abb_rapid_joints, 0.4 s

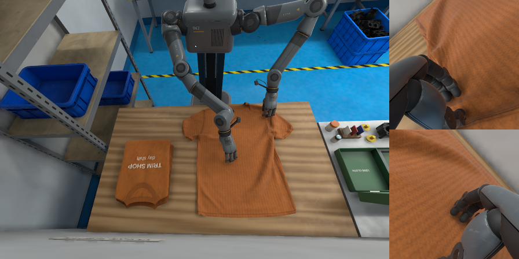R joints 69 -2 -70 41 39 -48 48, 691 151 17, 0 0 -100, 94 35 1, 70, tips 17 3 123, 27 90 124, 6 90 125, -16 90 121. L joints 31 110 -85 132 -2 -28 107, 408 361 17, -1 -1 -100, -100 -9 1, 21, tips 18 -31 122, 25 -67 123, 6 -71 124, -14 -68 121. Torso joints 593. Base. Camera 1065 69 957, -47 -12 -87, -11 99 -8
T_ROB_R: MoveAbsJ [68.8,-2.0,-70.0,40.6,39.2,-48.3,47.6], vmax, fine, tool0;
T_ROB_R: g_MoveTo 69.9;
T_ROB_R: Set_thumb [17.0,3.4,122.8];
T_ROB_R: Set_index [27.5,89.7,124.1];
T_ROB_R: Set_middle [5.6,90.0,124.7];
T_ROB_R: Set_ring [-16.5,90.4,121.0];
T_ROB_L: MoveAbsJ [31.1,109.7,-85.1,132.2,-2.1,-28.3,106.7], vmax, fine, tool0;
T_ROB_L: g_MoveTo 21.2;
T_ROB_L: Set_thumb [17.7,-31.0,121.5];
T_ROB_L: Set_index [25.4,-67.0,123.3];
T_ROB_L: Set_middle [5.6,-70.5,123.5];
T_ROB_L: Set_ring [-14.4,-67.9,121.3];
Set_torso [593.0];
Set_base [0.0,0.0,0.0];

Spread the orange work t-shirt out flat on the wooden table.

T_ROB_R: MoveAbsJ [69.1,-2.8,-70.0,39.0,40.4,-48.0,46.6], vmax, fine, tool0;
T_ROB_R: g_MoveTo 70.9;
T_ROB_R: Set_thumb [17.1,3.4,123.8];
T_ROB_R: Set_index [27.5,89.7,125.1];
T_ROB_R: Set_middle [5.6,91.2,125.4];
T_ROB_R: Set_ring [-16.4,90.2,121.0];
T_ROB_L: MoveAbsJ [30.3,110.9,-85.5,132.3,-4.4,-27.1,108.7], vmax, fine, tool0;
T_ROB_L: g_MoveTo 23.7;
T_ROB_L: Set_thumb [16.8,-28.0,122.6];
T_ROB_L: Set_index [25.6,-67.0,123.8];
T_ROB_L: Set_middle [5.6,-68.5,124.5];
T_ROB_L: Set_ring [-14.3,-63.8,121.3];
Set_base [0.2,0.0,0.0];
